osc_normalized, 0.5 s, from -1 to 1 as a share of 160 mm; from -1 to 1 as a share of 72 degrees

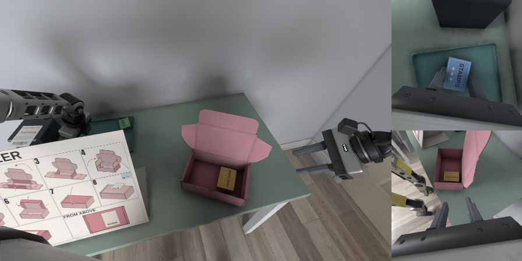R 407 -211 175, 5 64 -77, 98 12 17, 40. L 440 566 21, -1 34 -94, 100 3 0, 47. Base. Head 12 50. Camera 115 16 590, 63 13 -77, 21 -98 0

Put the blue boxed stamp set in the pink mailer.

[0.000, 0.000, 0.000, 0.000, 0.000, 0.000, 0.27, 0.067, -0.304, 0.399, 0.000, 0.000, 0.000, 0.19, 0.000, 0.000, 0.000, 0.000, 0.000]
